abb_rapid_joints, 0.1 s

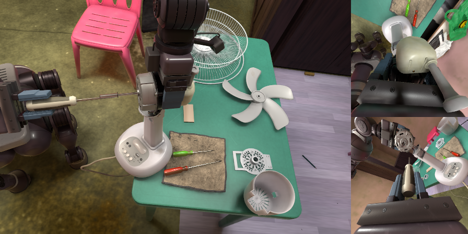R joints 55 11 -67 101 11 -18 87, 449 277 1029, 21 98 -5, 63 -17 -76, 25. L joints 65 103 -71 104 107 -60 92, 530 515 1060, 18 -15 -97, 96 -19 21, 74. Torso joints 246. Camera 788 368 1447, -42 30 -86, 43 90 10
T_ROB_R: MoveAbsJ [55.1,11.1,-66.7,100.8,10.6,-18.3,87.2], vmax, fine, tool0;
T_ROB_R: g_MoveTo 24.9;
T_ROB_L: MoveAbsJ [64.8,102.9,-71.5,103.6,107.4,-60.2,91.7], vmax, fine, tool0;
T_ROB_L: g_MoveTo 74.3;
Set_torso [246.3];

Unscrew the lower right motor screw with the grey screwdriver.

T_ROB_R: MoveAbsJ [54.9,11.0,-66.7,100.7,10.5,-18.0,87.2], vmax, fine, tool0;
T_ROB_R: g_MoveTo 0.0;
T_ROB_L: MoveAbsJ [65.9,104.2,-70.1,103.6,110.4,-62.5,90.8], vmax, fine, tool0;
T_ROB_L: g_MoveTo 65.0;
Set_torso [247.5];
